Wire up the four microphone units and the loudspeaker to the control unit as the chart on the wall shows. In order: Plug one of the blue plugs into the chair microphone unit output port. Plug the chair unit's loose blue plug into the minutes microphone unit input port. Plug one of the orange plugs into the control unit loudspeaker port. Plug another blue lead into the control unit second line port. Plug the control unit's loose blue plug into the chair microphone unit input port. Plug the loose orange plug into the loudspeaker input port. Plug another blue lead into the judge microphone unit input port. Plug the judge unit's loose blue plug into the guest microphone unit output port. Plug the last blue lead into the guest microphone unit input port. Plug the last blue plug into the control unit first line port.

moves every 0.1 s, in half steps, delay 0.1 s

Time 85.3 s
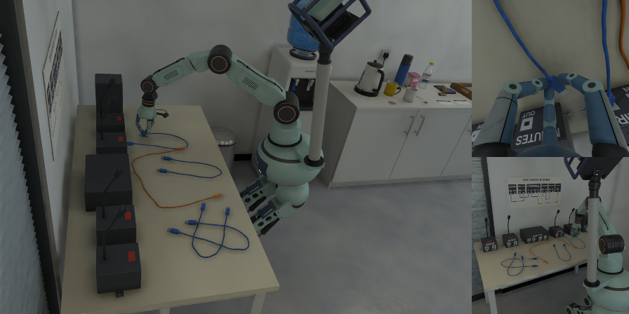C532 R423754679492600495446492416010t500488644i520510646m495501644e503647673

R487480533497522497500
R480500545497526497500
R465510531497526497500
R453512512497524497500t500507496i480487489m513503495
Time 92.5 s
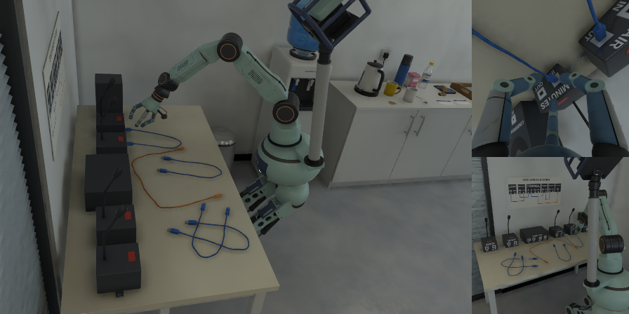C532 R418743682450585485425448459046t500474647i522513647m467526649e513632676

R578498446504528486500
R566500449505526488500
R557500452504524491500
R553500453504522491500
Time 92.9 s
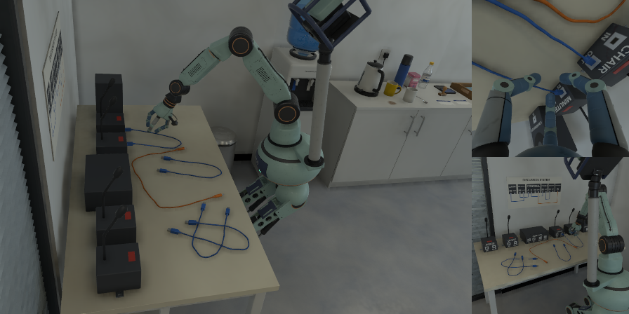C532 R435742670455589498414456474036t500474647i522513647m477514647e522622667

R555498446503526489500
R561498436502530487500
R563498432503530489500
R568498426500532487500
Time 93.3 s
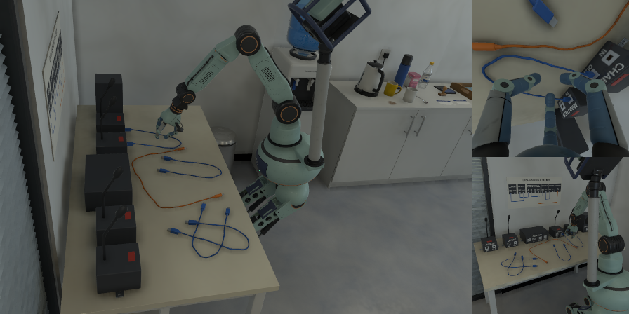C532 R447742658462592507408463490036t500474647i522513647m477513647e528618660

R569500422499534488500
R566502418498534486500
R565500416498532486500
R566502418498532486500
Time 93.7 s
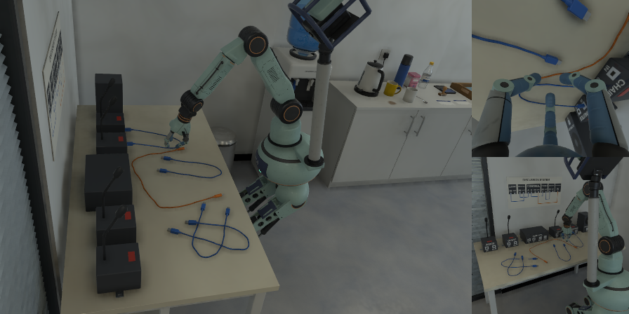C532 R463742641473595515405471514036t500474647i522513647m477513647e533616652

R566504418496534487500
R564506419494534485500
R565508416494534485500
R565510416494532485500
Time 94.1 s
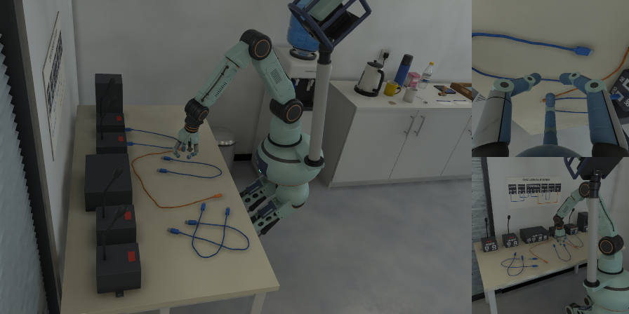C532 R477742623486597518409480537036t500474647i522513647m477513647e535617644

R567512416492532488500
R566516420490532488500
R564518421490534488500
R564520421490534488500
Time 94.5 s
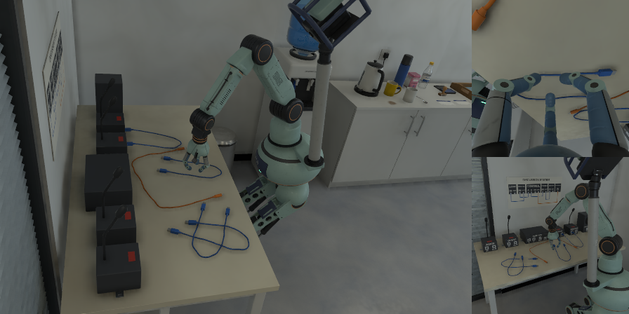C532 R492745605499599516420490559036t500474647i522513647m477513647e536619637

R561524424490530488500
R555526432489526491500
R548526442492518494500
R538522453495510497500
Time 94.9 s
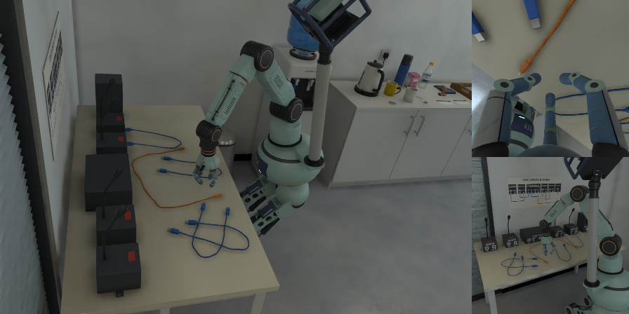C532 R506750588509599509435499576036t500474647i522513647m477513647e537623629

R527518465
R513510482
hold
hold
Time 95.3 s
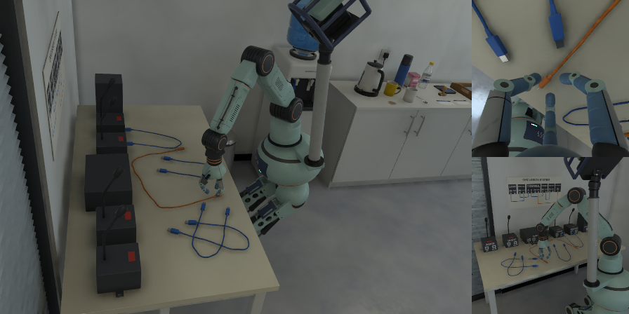C532 R512753581510599507439501579036t500474647i522513647m477513647e538626624

R500500500
hold
hold
hold
R507512510495498506500t500502499i498499499m503498499
